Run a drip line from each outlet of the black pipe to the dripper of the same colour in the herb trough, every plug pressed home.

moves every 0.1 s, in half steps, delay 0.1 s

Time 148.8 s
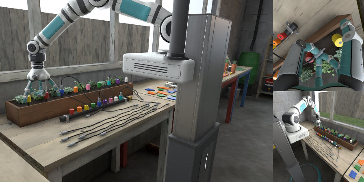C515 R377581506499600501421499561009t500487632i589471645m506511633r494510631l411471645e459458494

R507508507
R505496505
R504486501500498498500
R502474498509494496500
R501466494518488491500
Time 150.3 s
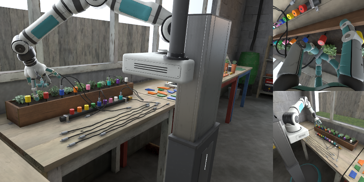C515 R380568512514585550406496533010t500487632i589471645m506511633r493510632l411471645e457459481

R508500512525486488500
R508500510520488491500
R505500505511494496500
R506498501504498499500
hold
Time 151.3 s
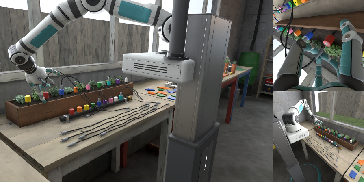C515 R382570515514571568402499522010t500487632i589471645m506511633r493510632l411471645e456464477

R502510498506500503500
R504508499504500503500
R504508501
R504508501
R504508501
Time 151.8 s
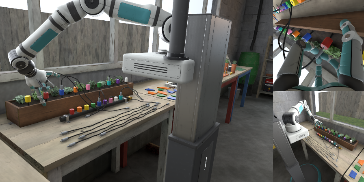C515 R382573515513569571402496522010t500487632i589471645m506511633r493510632l411471645e455467476

R502502498496500501500
R503500496491500503500
R501500494489500502500
R501500492489500502500
hold
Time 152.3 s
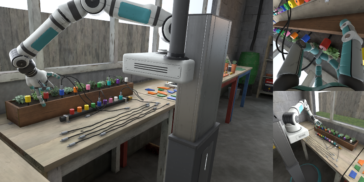C515 R382574514512573567402497522009t500487632i589471645m506511633r493510632l411471645e455466477

R503500496496500501500
hold
hold
hold
R503500496t500508495i501500500m497492494r504494495
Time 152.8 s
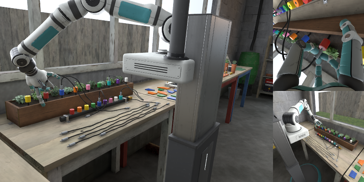C515 R382574514512575565403497522010t500487632i589471645m505512633r493510632l411471645e456465477

Rt500511492m496490492r506492493l499500500
R503504496
R502506498i499500500
R502506498l501500500
R502508498
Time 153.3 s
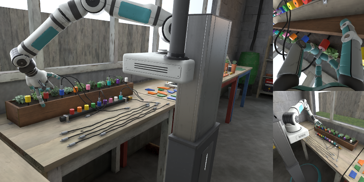C515 R382574514512575565403497522009t500487632i589471645m505512633r493510632l410471645e455465477

hold
hold
hold
R502502500487508506500t500510493i503499499m497490493r506493494l497499499
R502498500475516512500t500505497i511496494m500495496r503497497l490497495
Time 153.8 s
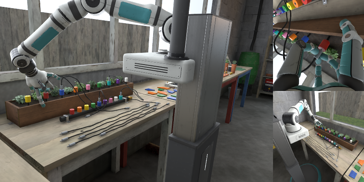C515 R382575514512576564403497523009t500487632i589471645m504512633r493510632l411471645e455466477

R504492503469518513500t500499500i515495491m503500499r499502500l482495490
R504490501469518513500t500497501i517494489m504501500r498503501l483495489
R504488501469518513500i515495489m504501500r498503501l485495489
R504484501469518513500t500498500i510497492r498502500l485494487
R506484503469520515500m501501500r499501500l484492485
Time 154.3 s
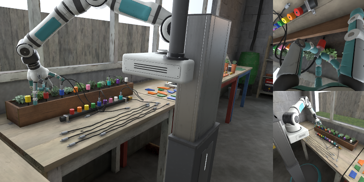C515 R381574513511591540408494539015t500484633i609464632m509512633r491513633l396469637e458458484

R508486503467520514500i502499498l485492485
R506486503467518512500i503499497l490495489
R504486503469518513500i503499497
R504486503469518513500i501500498l499499498
R504488501471518513500l503501504
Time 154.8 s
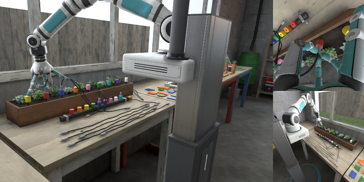C515 R382571512504599511417497555017t500484633i612464630m509513633r490513633l379460620e462451493

R502490502482512509500i502499498l506503507
R504496501
Rl504502504
Ri502500498
Rt500502500m499498500r501499500
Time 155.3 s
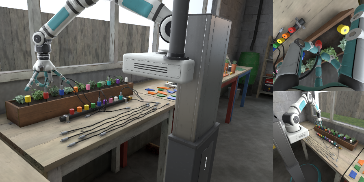C515 R382570512500600500421500561017t500484633i613463629m509513633r490513633l386463628e464448497

Rt500505500m497496500r503496500
R504498503t500505500m497496500
R504500503t500505500i502499498m497496500r503496500
Rt500505500m497496500r503496500
Rt500501500m497496500r503496500
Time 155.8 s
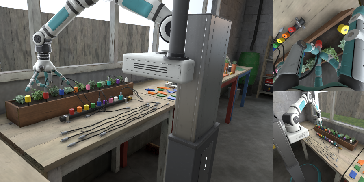C515 R382570512500600500421500561007t500489633i611464631m507509633r493510633l387463629e464448497

R502502498m499499499r504495500
R504508499t500505496i500500499m496495495r503496496l502500502
R507514497i499500501l503501503
R509520497i498500501m496496496l504501503
R509524497i499500500l504502504
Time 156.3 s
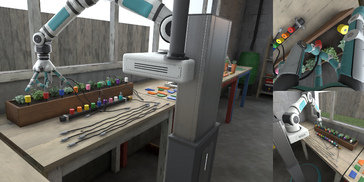C515 R381571512499600500421499561004t500490632i610464632m507509634r494508632l389464630e464448497

Rt500505498i499500501r503497498l504501503
R508516499t500506498i496501503r503496498l503501503
Rt500506497i496502504m495493495l504501503
Rt500507497i497501503r504495497
Rt500507496i497501502m495492494l503501502
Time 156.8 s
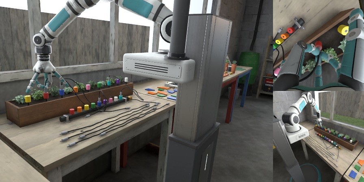C515 R382572512499600500421499561004t500491631i606465635m507509634r494508632l394465635e463449497

Ri499500500m494492494r504494496l502501502
R506514499i501500499
R506508501t500504497i507498494m497495495r502497497l499500499
R504502501t500497500i507498494m501501498r498503500l494498495
R504500501t500492501m504505499r495507501l491497492
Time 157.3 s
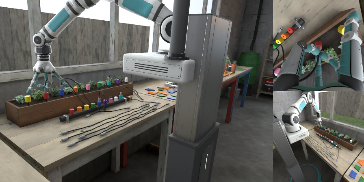C515 R382572512500600500421500561004t500490631i604466637m507509634r494508632l396466637e463449497

R504496503t500491501m505506499r495508501
R507484507t500491502m504505500
R510468514t500496501r498503501
R509450516t500499501
R512438514t500501500
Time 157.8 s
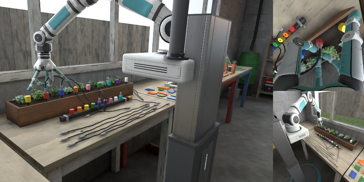C515 R382568514500600500421500561022t500480633i605466636m511515632r489515632l387463629e464447497

R531434499
R552436481
R572456460500502500500
R587480447498506500500
R594496444498510500500
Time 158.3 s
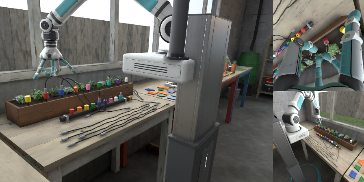C515 R394554510499600500421499562022t500481633i605466636m511515632r489515633l387463629e474432495

R596500450500514498500
R601502470500516498500
R606502489498516500500
R605504517498518500500
R600504541500518498500
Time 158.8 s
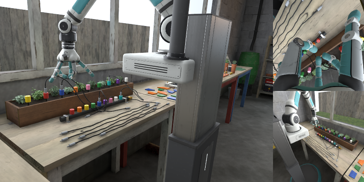C515 R420554501499600500430500572022t500481633i605466636m511515632r489515633l387463629e488418490

R594504556500516498500
R588504563500516500500
R588504565500516500500
R588504565500516498500
R587504567500516498500
